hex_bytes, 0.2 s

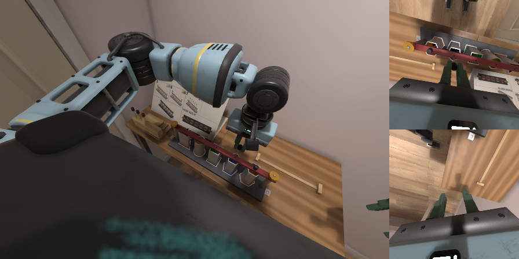R 406 340 28, 0 100 0, 6 0 100, 38. L 146 361 225, 1 100 0, -83 0 55, 13. Base. Head 28 51. Camera 551, 0 77 63, 100 0 0

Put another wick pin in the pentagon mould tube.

800800800800800800A677FD802959800800800F05800800800800800
